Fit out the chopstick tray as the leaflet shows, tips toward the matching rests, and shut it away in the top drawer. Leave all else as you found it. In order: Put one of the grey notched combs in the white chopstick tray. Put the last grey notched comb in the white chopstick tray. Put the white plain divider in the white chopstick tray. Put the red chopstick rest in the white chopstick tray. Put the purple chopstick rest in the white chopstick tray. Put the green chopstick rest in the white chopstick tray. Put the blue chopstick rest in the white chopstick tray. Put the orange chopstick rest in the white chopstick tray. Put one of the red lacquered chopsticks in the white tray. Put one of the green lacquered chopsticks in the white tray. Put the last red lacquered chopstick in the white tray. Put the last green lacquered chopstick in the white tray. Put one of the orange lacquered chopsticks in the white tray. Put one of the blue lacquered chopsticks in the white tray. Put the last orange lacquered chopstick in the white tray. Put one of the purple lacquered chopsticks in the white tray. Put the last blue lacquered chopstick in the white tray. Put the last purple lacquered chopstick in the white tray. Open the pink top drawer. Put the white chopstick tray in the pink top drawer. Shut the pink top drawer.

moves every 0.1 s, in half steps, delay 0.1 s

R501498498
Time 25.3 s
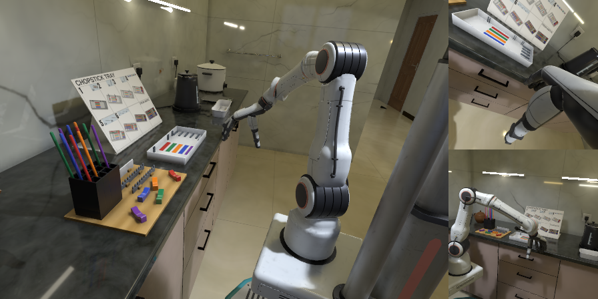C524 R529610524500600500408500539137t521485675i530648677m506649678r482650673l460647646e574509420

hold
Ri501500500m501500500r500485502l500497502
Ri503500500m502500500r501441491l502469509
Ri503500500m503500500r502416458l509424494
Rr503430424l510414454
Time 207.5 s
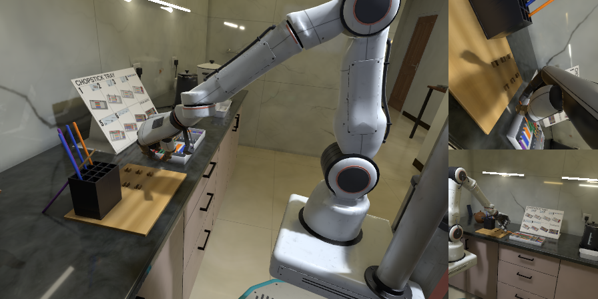C524 R453598445501584554400500502000t521552677i523582678m509562606r486557594l470556584e568481395

Rt500499500i500499500
Rt500501499i500498499m500500498r500500498l500500498
Rt500504499i500496499m500500496r500500497l500500497
Rm500500496r500500496
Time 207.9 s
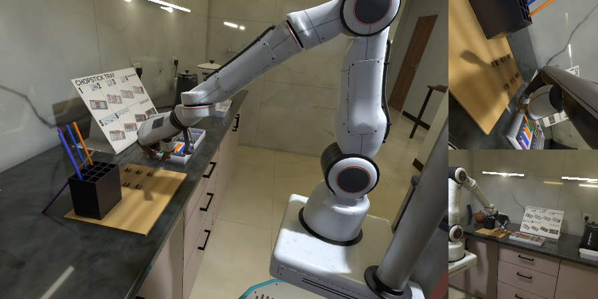C524 R453598445501584554400500502000t521553677i523579678m509562605r486557593l470556584e568481395

Ri500497499m500500497l500500498
Rm500500498r500501498
hold
Rm500500499
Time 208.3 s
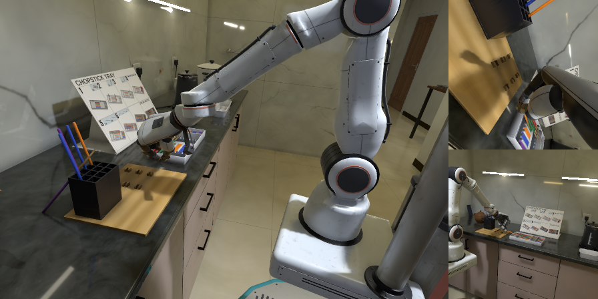C524 R453598445501584554400500502000t521555677i523579678m509562601r486557590l469556581e568481395

Rt501506498i501494498m500500498r500500499l501501499
R502500501t501508498i501492498m500500496r500500496l501501497
Rm500500496l501501497
Rt501508498m500500496r500501496l501501497
R497498501500504500500i501492497m500500496r500501496l500501497
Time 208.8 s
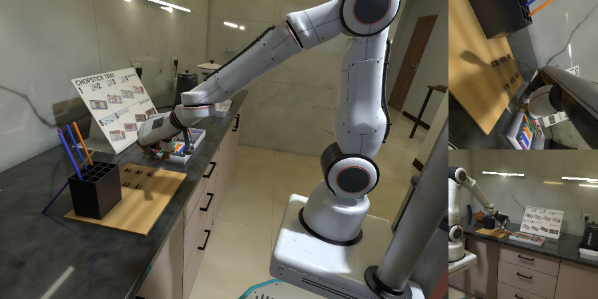C524 R453598445501584554400500502000t521555677i523578678m509562597r486558586l470557578e568481395

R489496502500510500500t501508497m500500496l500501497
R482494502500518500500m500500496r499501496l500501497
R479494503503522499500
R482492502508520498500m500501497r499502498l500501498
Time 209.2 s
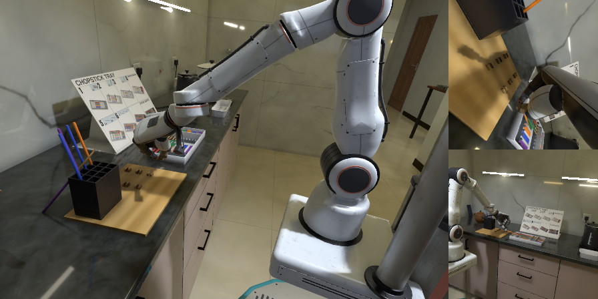C524 R450597446506584554401500512000t521555676i523578678m509562592r486559581l469558574e564482396

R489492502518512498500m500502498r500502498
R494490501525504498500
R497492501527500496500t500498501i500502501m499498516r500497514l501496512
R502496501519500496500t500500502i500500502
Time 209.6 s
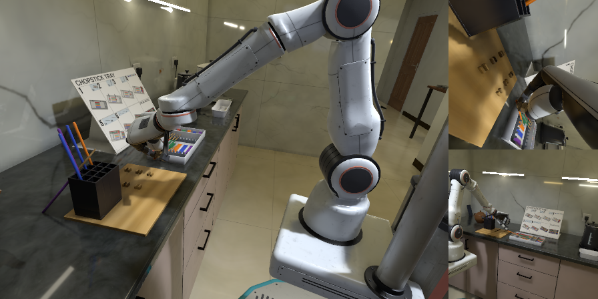C524 R448595447513576564402500520000t522559675i524574677m509564590r486561580l469559573e558483395

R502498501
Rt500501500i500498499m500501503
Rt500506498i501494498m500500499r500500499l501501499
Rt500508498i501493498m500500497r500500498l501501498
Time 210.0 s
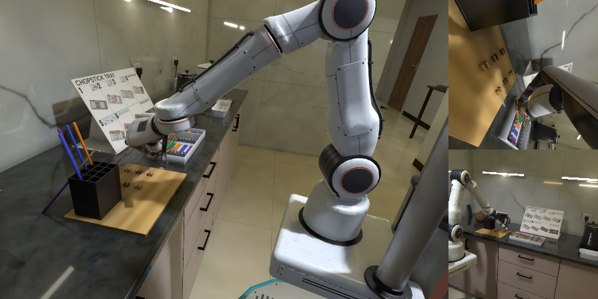C524 R448595447514572568402500520000t521557677i523575679m508562605r486558594l470555585e556484394

Rt501511497i502490497m500500497r500500497l501500497
Rt501507498i501492498m500500497
Rt500500499i500499499m500500501r500499500l500499500
Rt500493500i499507500m500500503r500500503l500500502
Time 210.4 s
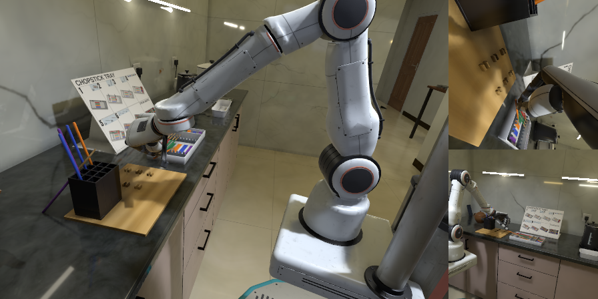C524 R448595447514572568402500520000t521559677i523575679m508562602r486557591l470555582e556484394

Rt500492500i499510501r500500503
Ri498511501l500500502
Ri499504499
hold
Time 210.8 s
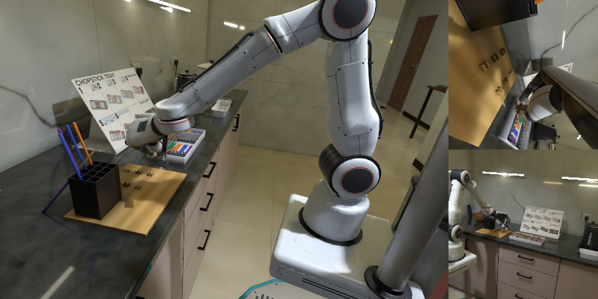C524 R448595447514572568402500520002t521550677i522584680m509562605r486557594l470555584e556484394

Rt500500499
hold
hold
R503500502494500501500
R503504502489500502500
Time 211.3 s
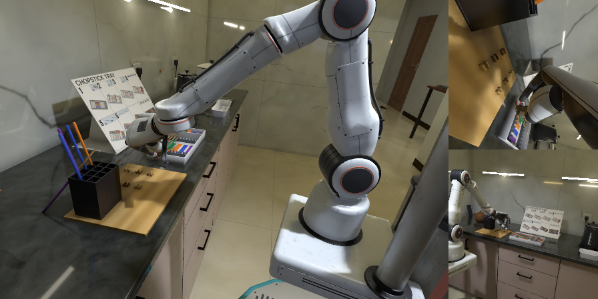C524 R448595447514572568402500520001t521550676i522582678m509562605r486557594l469555585e556484394

R503506502483500503500
R503508502478500505500
R503506502481500504500
R503504502485500505500
